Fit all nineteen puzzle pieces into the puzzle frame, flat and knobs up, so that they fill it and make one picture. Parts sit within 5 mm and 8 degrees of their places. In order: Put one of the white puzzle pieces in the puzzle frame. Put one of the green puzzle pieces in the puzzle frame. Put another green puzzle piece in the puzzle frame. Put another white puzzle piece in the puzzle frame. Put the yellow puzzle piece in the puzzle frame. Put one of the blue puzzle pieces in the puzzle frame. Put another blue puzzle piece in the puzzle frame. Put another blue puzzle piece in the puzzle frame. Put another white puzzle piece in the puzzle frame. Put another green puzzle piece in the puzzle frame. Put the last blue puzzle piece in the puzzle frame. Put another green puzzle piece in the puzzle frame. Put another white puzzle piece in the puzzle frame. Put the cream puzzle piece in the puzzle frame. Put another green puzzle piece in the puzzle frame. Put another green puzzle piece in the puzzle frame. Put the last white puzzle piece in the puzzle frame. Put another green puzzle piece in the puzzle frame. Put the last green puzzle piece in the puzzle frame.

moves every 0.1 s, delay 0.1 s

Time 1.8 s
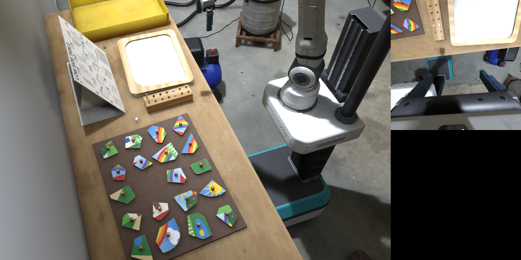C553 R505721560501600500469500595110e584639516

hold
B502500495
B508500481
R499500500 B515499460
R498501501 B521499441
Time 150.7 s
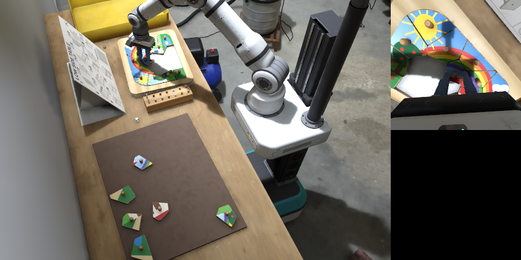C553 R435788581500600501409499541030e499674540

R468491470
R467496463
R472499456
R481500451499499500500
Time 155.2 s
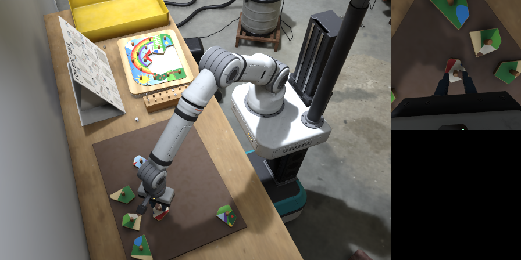C553 R462792392500600501406500533030e512675444

R500506500
hold
hold
hold
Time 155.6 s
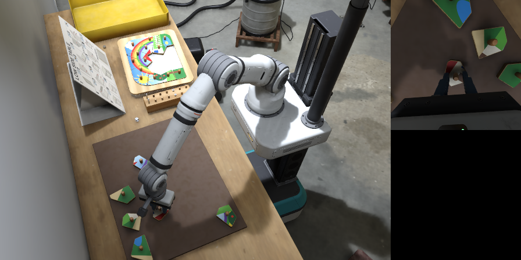C553 R462795391500600501406500533030e512677443

R501499501500500500470
hold
hold
hold
hold
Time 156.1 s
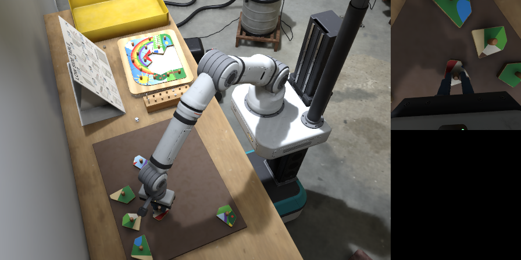C553 R462795392500600501406500533013e512676443

R500500500
R500499500
R500492500
R500483500500501500500
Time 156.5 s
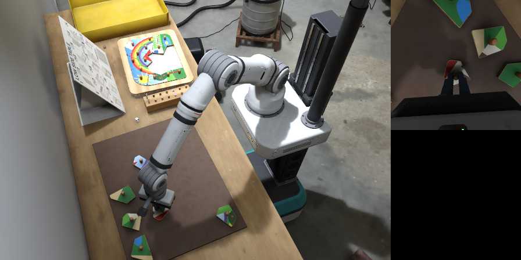C553 R462795392500600501406500533011e512676443

R500474502500503500500
R500467505500505500500
R499461514500509500500
R498460525500512500500
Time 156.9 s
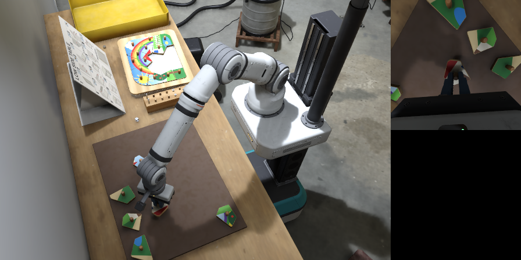C553 R462785392500600501407500537011e515671446

R497469538500513500500
R496481547500513500500
R496491552501512499500
R496497554501512499500
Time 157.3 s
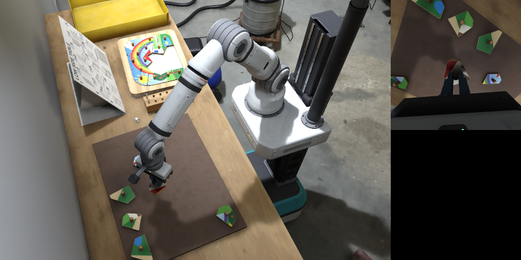C553 R460771411500600500417500556011e519658462

R495500554500513500500
R495500554500513500500
R496499554501513500500
R496499554501513500500
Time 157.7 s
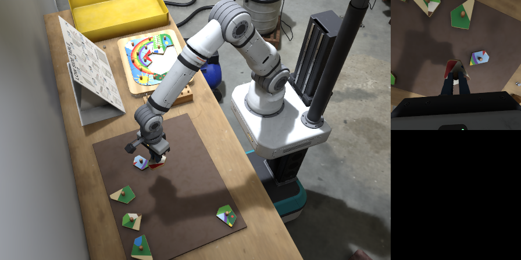C553 R459771434501600500430501571011e521653474

R496500554501512500500
R496500554501512500500
R495500553501513500500
R495499554501513500500
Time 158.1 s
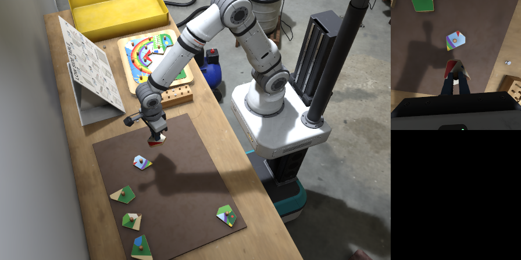C553 R457771458501600500445500583011e522649484

R496499554500512500500
R496500554500512501500
R495500554501513501500
R495500554501513500500
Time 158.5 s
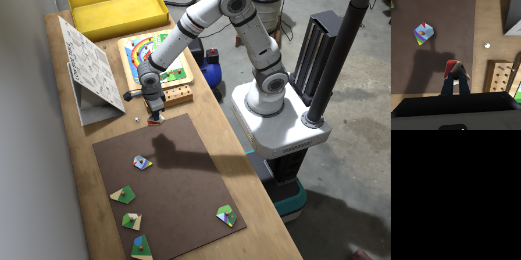C553 R456770482500600500461500592011e523648494

R495500554501513500500
R496499554501513500500
R496499553501513500500
R495500554501512500500
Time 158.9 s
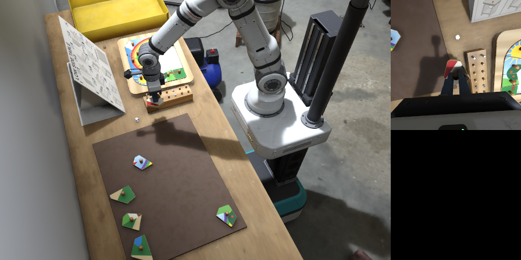C553 R454770505500600500481500598011e522648503

R494500554500512500500
R495500554500513500500
R495499554501513500500
R496500554501513500500
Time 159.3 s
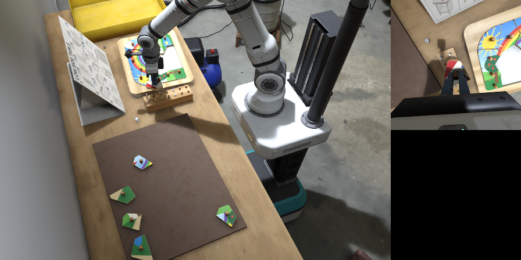C553 R453770529500600500500500600011e520650513

R495500554501513500500
R495500554501512500500
R495499554500512500500
R495499553500513500500
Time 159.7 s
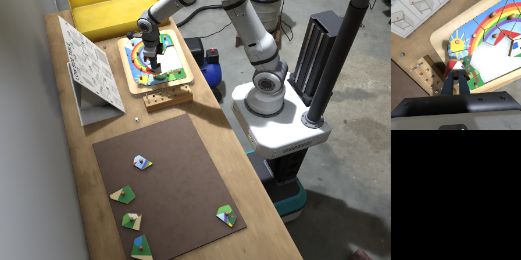C553 R451770553501600500519500598011e517654524

R496500554501513500500
R496501553501513500500
R496505551500513500500
R496511547500512500500
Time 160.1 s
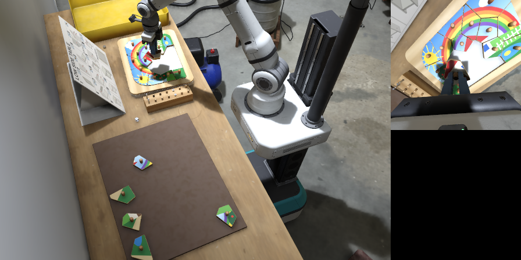C553 R450770573501600500536500593011e514658533

R496519536501512500500
R497524524501512500500
R499522512501510500500
R500517504500507500500
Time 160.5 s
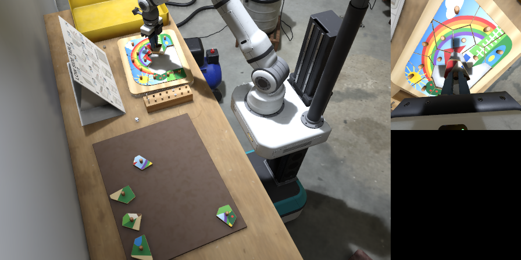C553 R448778590501600500552500585011e509667543

R500509500500504500500
hold
hold
hold
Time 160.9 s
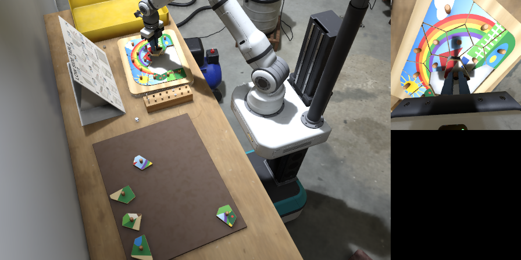C553 R448783591501600500558500581011e508669544

hold
R501506499
R501512499500499501500
R501516499
R500516500500499500500
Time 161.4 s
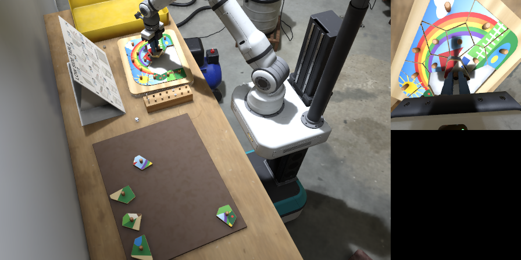C553 R448786590500600500558500582011e507671545

R500514500
R499511500
R499508501
R498507501
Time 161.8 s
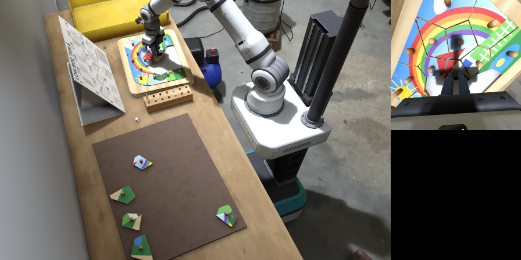C553 R448792590501600500557500582011e504673547

hold
hold
R500502500500500500519
hold
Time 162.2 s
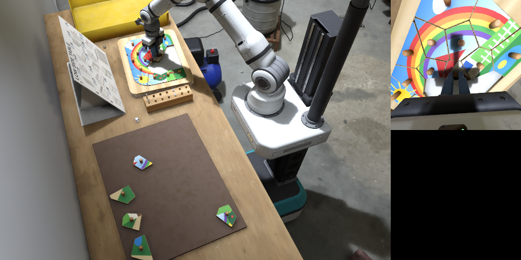C553 R448793591501600500557500582011e504674547

hold
hold
R500498500
R500491500
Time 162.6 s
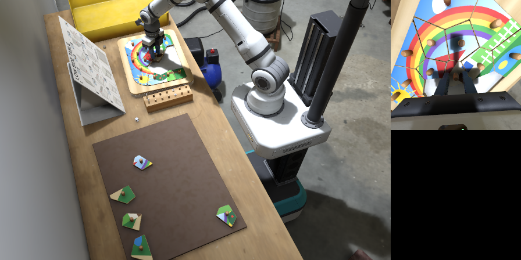C553 R448793591501600500557500582030e504674547

R499484498
R496482486500498500500
R492484473500494500500
R488489460500491500500
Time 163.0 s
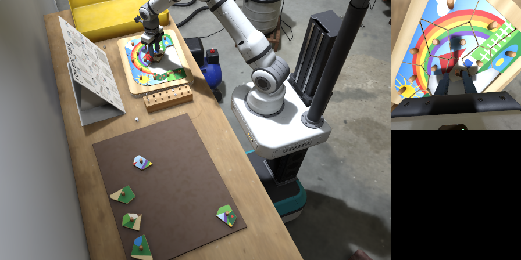C553 R447787587500600500555500583030e505670542

R487494452500489500500
R485498448500488500500
R485499447500488500500
R485500447500488500500
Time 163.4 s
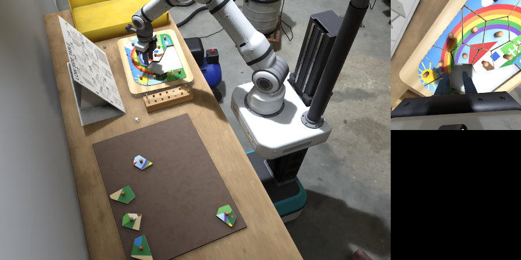C553 R441785569500600500542499591030e504666534

R485500447499488500500
R484500446499488500500
R484500446500488500500
R485500446500488500500
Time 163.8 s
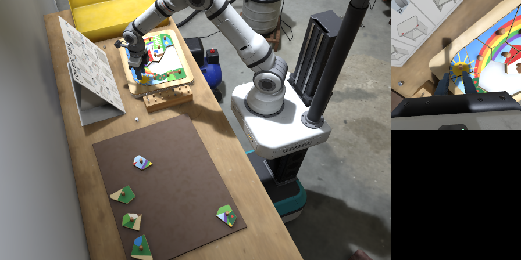C553 R433785542501600501523499597030e500665519

R486499447499488500500
R488499447499488500500
R489500446500488500500
R491500445500488500500
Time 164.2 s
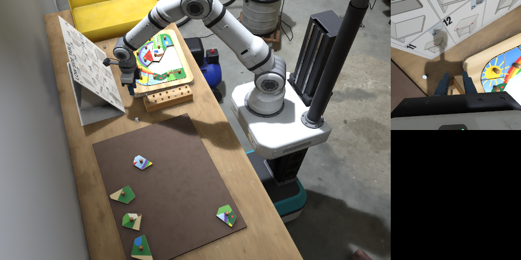C553 R427785519501600501505499600030e497666507

R493500445499488500500
R494500445499488500500
R496500445499488500500
R498500444500487500500
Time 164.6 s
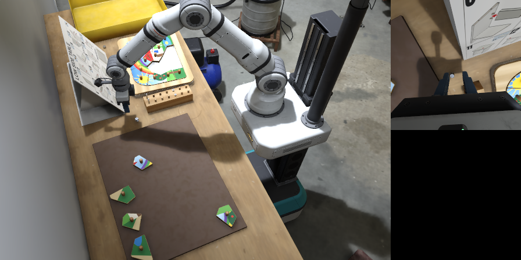C553 R423785495501600501486499599030e495667495

R499499445500487501500
R501499445499488501500
R503500445499488500500
R504500444500488500500
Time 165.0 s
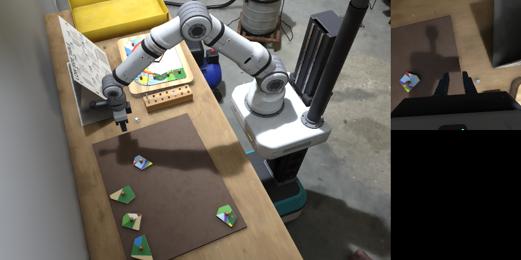C553 R423785470500600501468499595030e495669483

R505500444500488500500
R505500445499488500500
R505500446499488500500
R505500445500488500500
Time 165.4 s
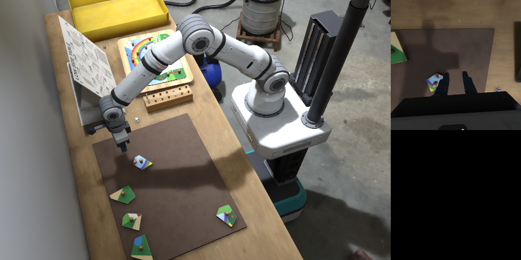C553 R425785446500600501451499587030e496673471

R506500445500488500500
R506500446499488500500
R505500448499488500500
R504502455500488500500
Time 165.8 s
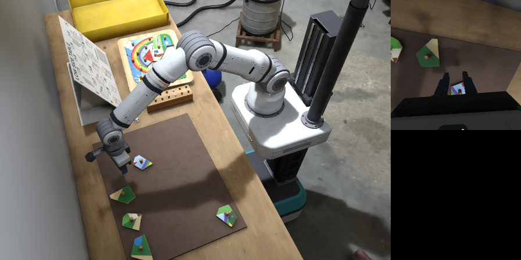C553 R426785425500600501437499578030e496677462

R504506463500488500500
R502508475499490500500
R501508486499493500500
R501506494
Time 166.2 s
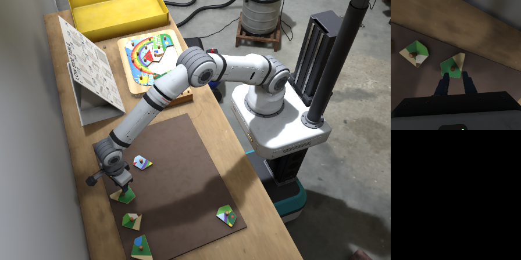C553 R428788408500600501424500565030e496685452

hold
hold
R500499500
R500501500
R500507500
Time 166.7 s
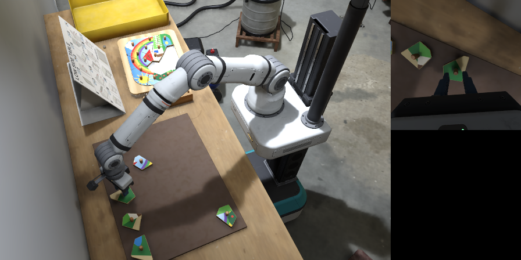C553 R428789407500600500423500564030e496685452

R500513501
R500515500
R500512500
R500506500
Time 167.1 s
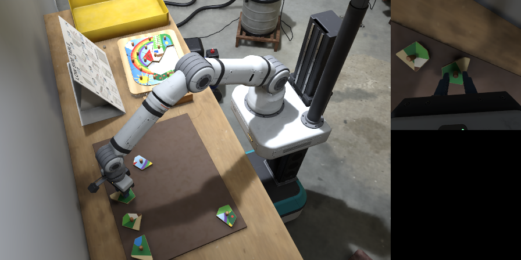C553 R428794407500600500423500564030e494688451

hold
hold
R501500500500500500470
hold
hold
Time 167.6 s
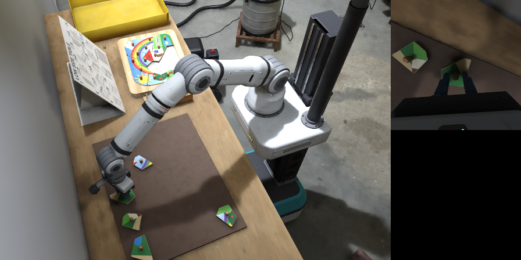C553 R428795407500600500423500564028e494688451

hold
hold
hold
R500498500
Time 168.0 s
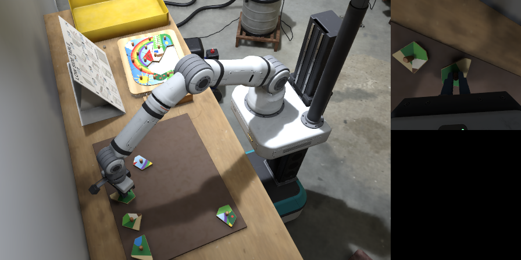C553 R428795407500600500423500564011e494688451

R500492500
R500483501
R501474502500503500500
R501466505500506500500
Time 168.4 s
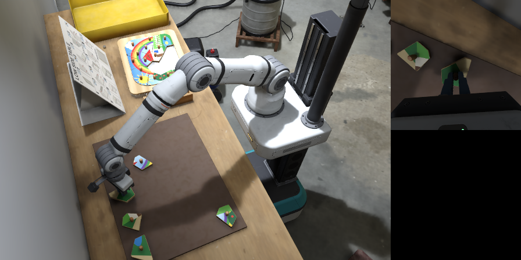C553 R428790407500600500424500564011e495686452

R504461514500510499500
R506460525500513500500
R510469537500514500500
R512480545501514500500
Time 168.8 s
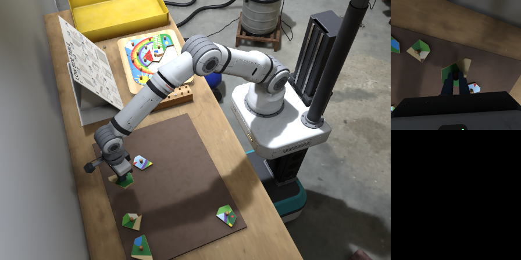C553 R431773417500600500437500578011e502672461

R512491550501514499500
R512497552500514499500
R513500553500515500500
R514500553501515500500
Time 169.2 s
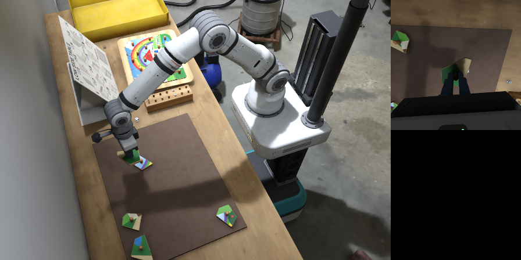C553 R436771440500600500456500590011e508661473

R514499553501514500500
R513499552500514500500
R512500552500514500500
R512500552501514500500
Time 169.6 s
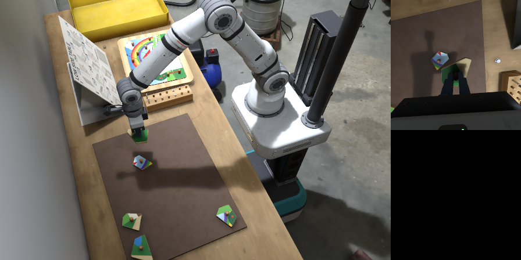C553 R442771463500600500476500597011e513654484

R513500553501514499500
R513499553500514500500
R513499553500514500500
R513500552501514500500
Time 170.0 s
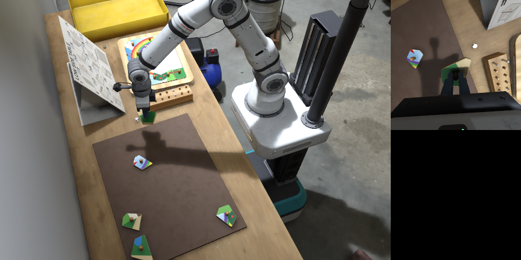C553 R448770486500600500497500600011e518650494

R513500552501514500500
R513500552501514500500
R513499553501514500500
R513500552500514500500
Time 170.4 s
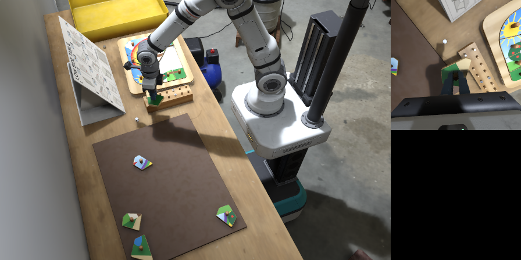C553 R454771506500600500516500599011e521648501

R512500552500514500500
R512500553501514499500
R512499553501514499500
R513499553501514500500
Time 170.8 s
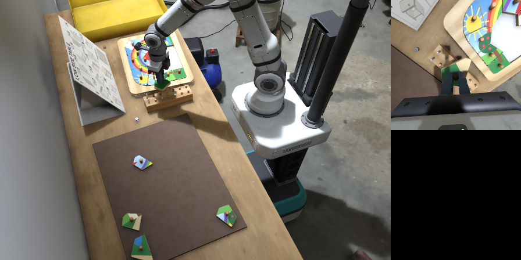C553 R460771532500600500539500592011e525647512

R513499553501514500500
R512500553501514500500
R512500552501515500500
R512501552500515500500
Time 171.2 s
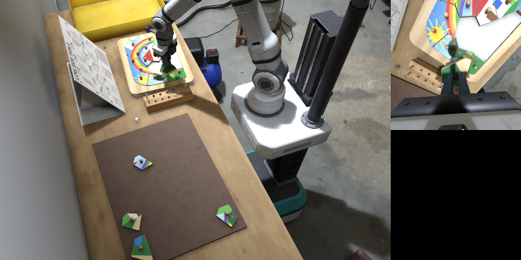C553 R466771554500600500559500581011e527648522

R512504551500514500500
R511510548501514500500
R508518536501514500500
R505522524501513500500
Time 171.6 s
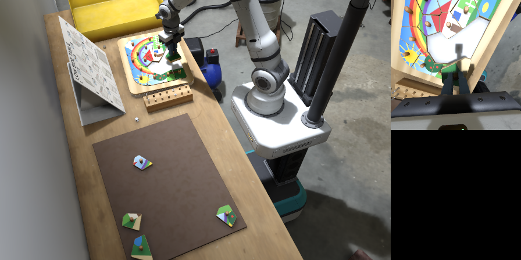C553 R471774573500600500573500568011e526651530

R503521513501511499500
R501516505500508500500
R500509501500504500500
hold
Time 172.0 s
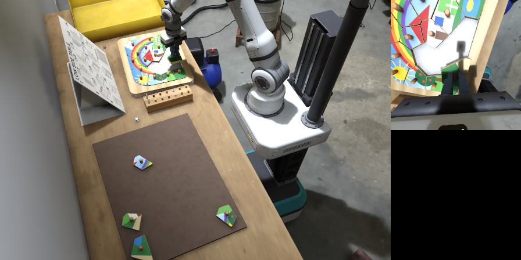C553 R472782578500600500582500557011e522655536

hold
hold
R499506500
R498513501500499501500
R498516501
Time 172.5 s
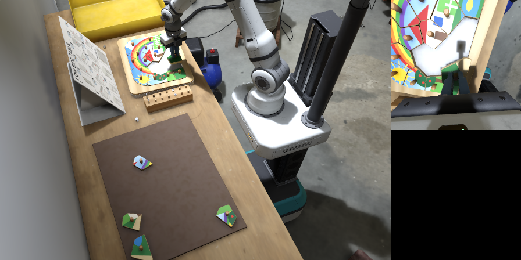C553 R472783578501600500582499557011e521656537

R499516500
R500514499
R500511499
R502508499
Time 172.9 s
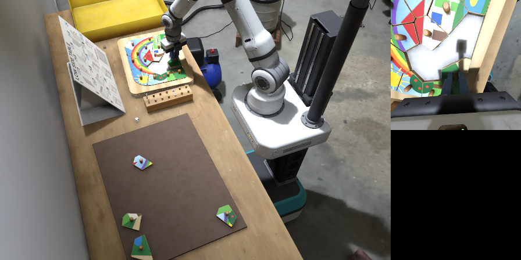C553 R472791578500600500582500557011e517660540

R503506498
hold
R501501499
hold
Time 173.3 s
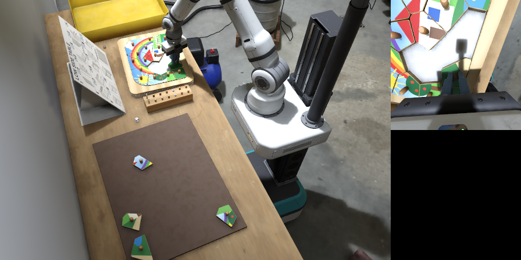C553 R473793577500600500582500557011e517660540

hold
R500501500500500500519
hold
hold
hold
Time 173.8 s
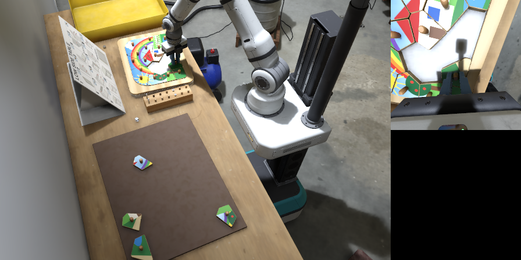C553 R473793577500600500582500557024e517660540

hold
hold
R500495500
R500487500
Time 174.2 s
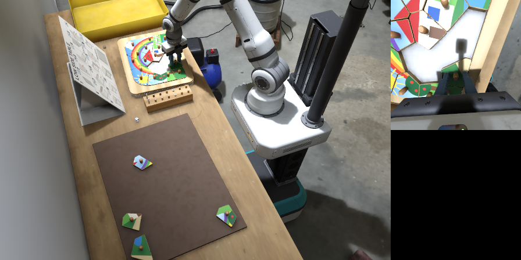C553 R472792577500600500582500557030e517660540

R501478497500498500500
R501470493500495500500
R503468482500492500500
R505471467500488500500
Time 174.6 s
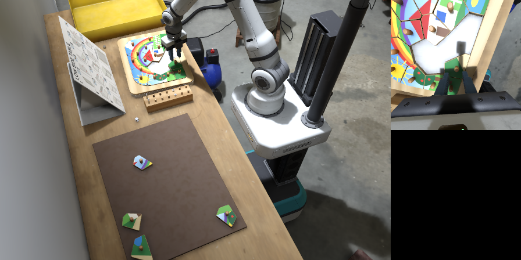C553 R473781573499600500578500563030e523653533

R507479455500486499500
R508490449500485499500
R509497446499485500500
R509500445499486500500
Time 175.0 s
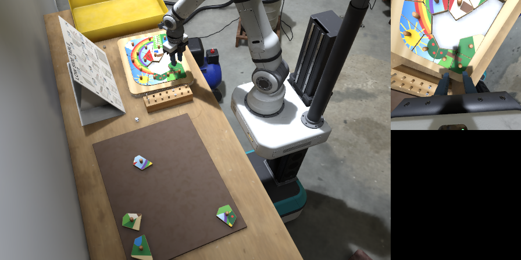C553 R476775555500600501564499577030e529648523

R509500445499486500500
R509500445499485500500
R509500445500485500500
R509500445500485500500
